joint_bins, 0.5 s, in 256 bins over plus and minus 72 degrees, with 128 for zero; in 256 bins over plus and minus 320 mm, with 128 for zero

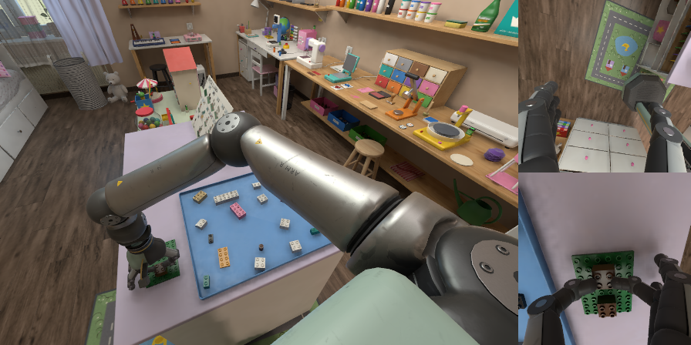R joints 91 -4 -114 77 -66 5 92, 503 73 30, 1 1 -100, 15 99 1, 17, tips 0 -19 129, 23 77 145, 0 16 131, -23 78 145. L joints -7 139 -13 100 -57 44 -159, 421 557 331, 0 0 -100, 0 -100 0, 126, tips 0 76 145, 23 -74 147, 0 -74 147, -23 -74 147. Torso joints 722. Base. Head -32 43. Camera 125 -40 673, 62 -38 -69, -52 -85 0

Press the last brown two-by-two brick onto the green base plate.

126 127 127 126 129 127 127 4 128 128 128 128 128 128 128 128 128 128 128 128 127 128 128 127 128 128 128 255 128 128 128 128 128 128 128 128 128 128 128 128 128 128 128 128 128 128
